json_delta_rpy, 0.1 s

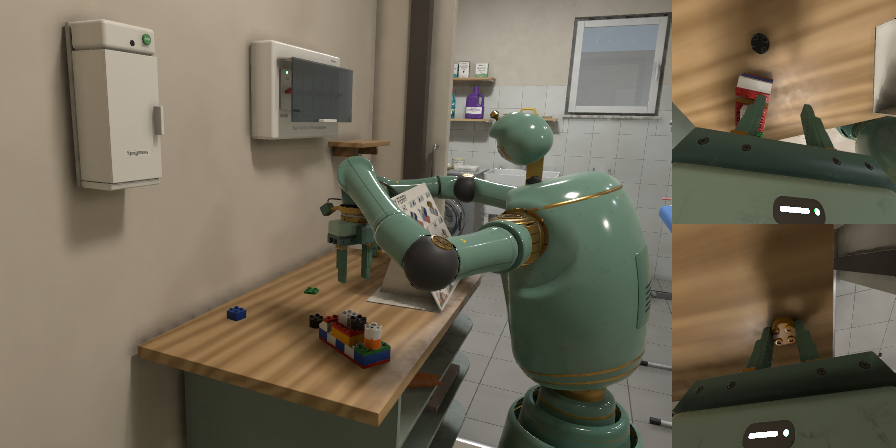R 678 -159 838, -1 1 -100, 14 -99 -1, 30. L 411 419 947, 0 0 -100, -39 -92 0, 50. Base. Camera -151 1340 1276, 54 -82 -20, -83 -56 2

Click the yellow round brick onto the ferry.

{"right": {"position": {"x": -0.4, "y": -1.3, "z": 10.0}, "grip": 0.00}}
